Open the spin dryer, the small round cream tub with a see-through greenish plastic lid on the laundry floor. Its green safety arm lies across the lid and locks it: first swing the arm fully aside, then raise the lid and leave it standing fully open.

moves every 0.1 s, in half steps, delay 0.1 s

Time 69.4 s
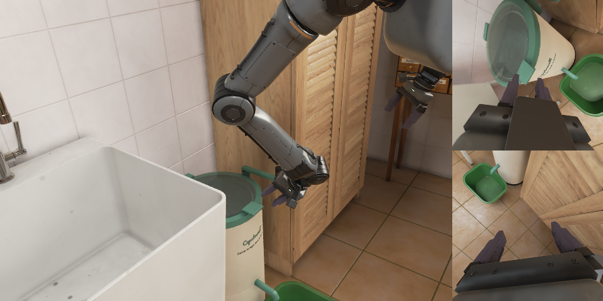C528 R641639554456589515475472593094e717528509 L521679501442569543565571473036e500573453

L478524496491522516500
L483518502494516511500
L490510503496510505500
hold
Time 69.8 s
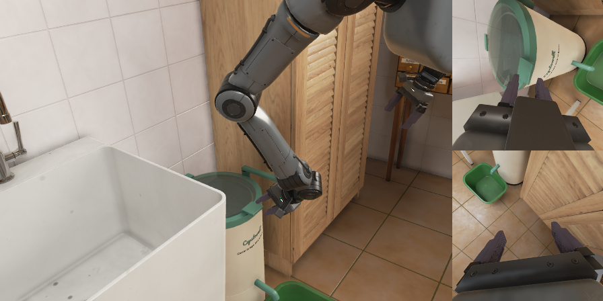C528 R641639554456589515475472593094e717528509 L516685500442565549550576459036e503573457

hold
hold
hold
hold
L492510507
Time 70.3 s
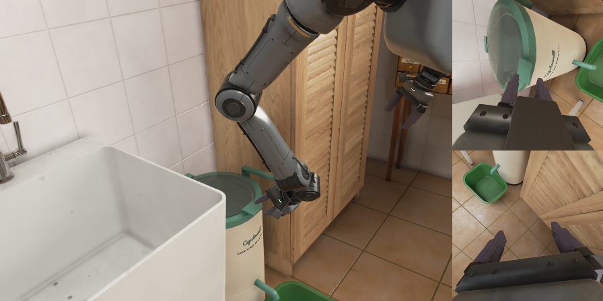C528 R641639554456589515475472593094e717528509 L515685500442565550549576457036e502573457

L484520515
L480524520
L480524520
L482522517
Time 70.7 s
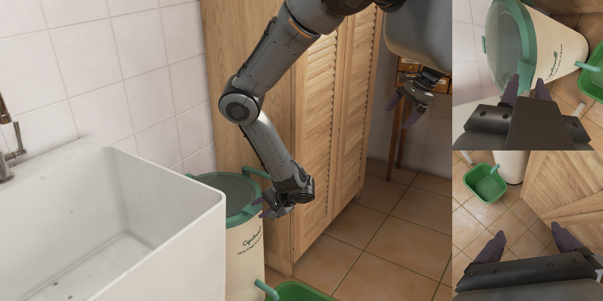C528 R641639554456589515475472593094e717528509 L512689503442565550549576457036e504575456

L485514514
L490494507
L494472505
L495452504
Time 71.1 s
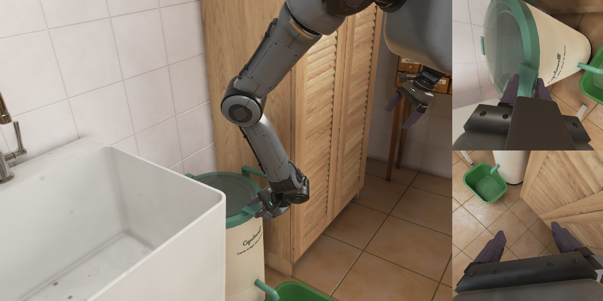C528 R641639554456589515475472593094e717528509 L509690506442565550549576457037e505575456

L494436505
L488420509500498500500e444444508
L482406514498498499500
L477398520
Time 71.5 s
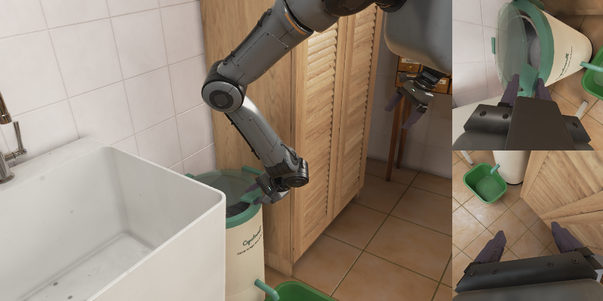C528 R641639554456589515475472593094e717528509 L508675507443566548550575457037e495566457

L471398526
L464400531500502500500
L458400536
L456404539500500500500
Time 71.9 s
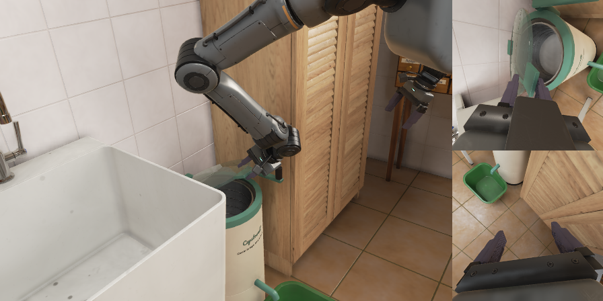C528 R641639554456589515475472593094e717528509 L502653511444568548551574455037e481552452

L453408542
L450414547500500500500
L444418551498500499500
L440422553e488484476
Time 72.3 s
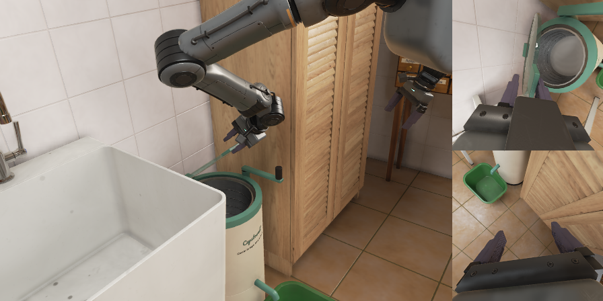C528 R641639554456589515475472593094e717528509 L492633520444568547551573455037e473545440

L436426555
L433432560498500499500
L430440560
L429448562500500497500
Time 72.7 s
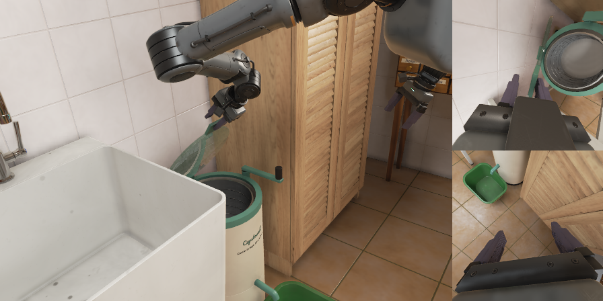C528 R641639554456589515475472593094e717528509 L478617533445570546552572454036e471542437

L427454565
L427462565498500499500
L427470565
L430476563
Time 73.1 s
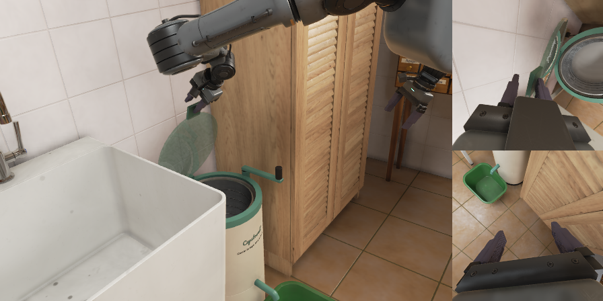C528 R641639554456589515475472593094e717528509 L461608547446571546553570453036e472540442

L435484556500500500500
L444490548498500499500
L450494543
L460496537
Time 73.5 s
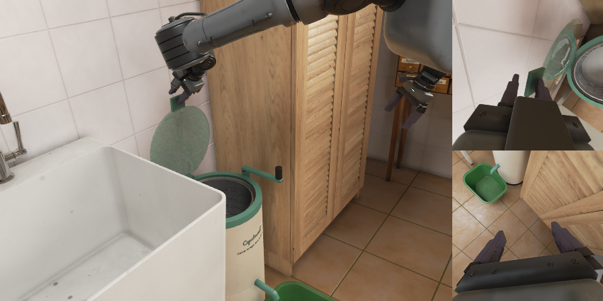C528 R641639554456589515475472593094e717528509 L448605559447572545554569453036e474540450

L467500530
L474502521500500500500
L482500514
L490500507
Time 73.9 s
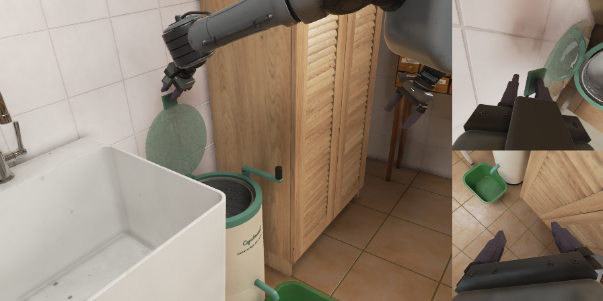C528 R641639554456589515475472593094e717528509 L441605565447572545554569452036e477540457

hold
hold
L514486488
L530470473500500500540e480484473
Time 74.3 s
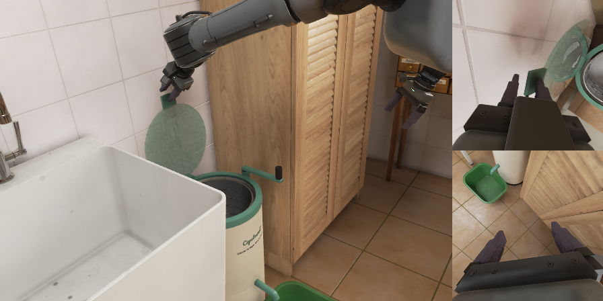C528 R641639554456589515475472593094e717528509 L440605565447572545554569452036e478540458

L547458458500500500540
L561452448500500500540
L569454441498500499540
L567460440498500499540
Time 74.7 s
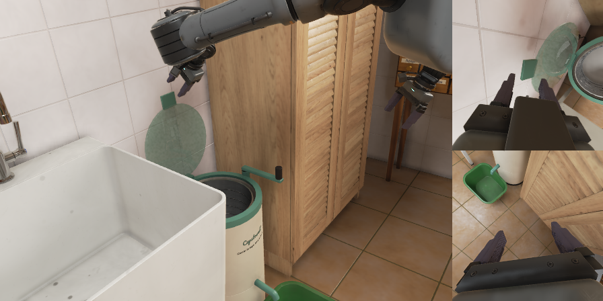C528 R641639554456589514475472593094e717528509 L452595555447572545554570453059e473536450

L554470451500500500527
L540480463
L523490480
hold
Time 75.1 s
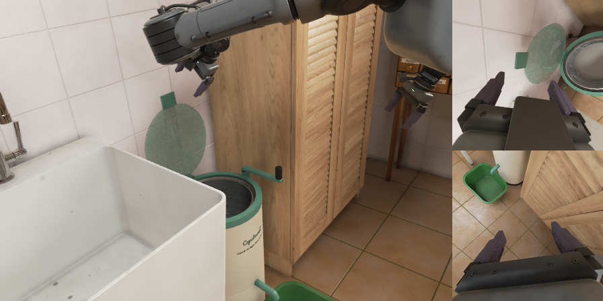C528 R641639554456589515475472593094e717528509 L463589545447572546554570453094e470534444

hold
hold
hold
hold
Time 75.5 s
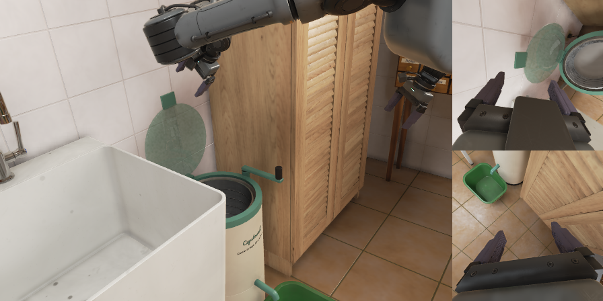C528 R641639554456589515475472593094e717528509 L463589545447572545554570453094e470534444

hold
hold
hold
hold
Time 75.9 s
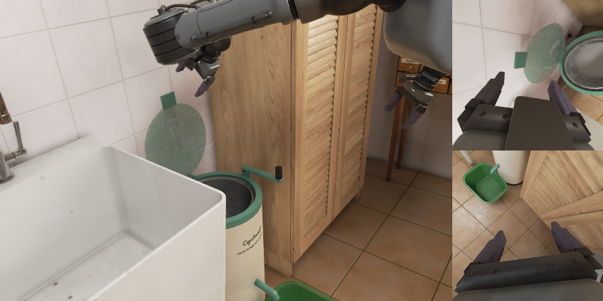C528 R641639554456589515475472593094e717528509 L463589545447572545554570453094e470534444

hold
hold
hold
hold
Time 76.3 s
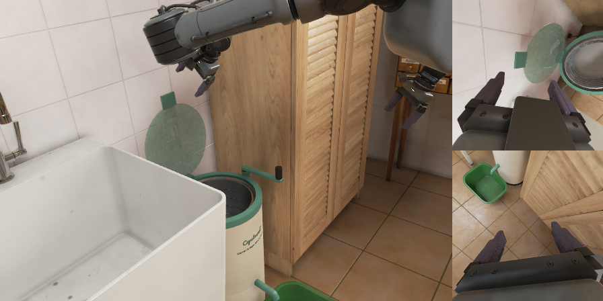C528 R641639554456589515475472593094e717528509 L463589545447572545554570453094e470534444

done
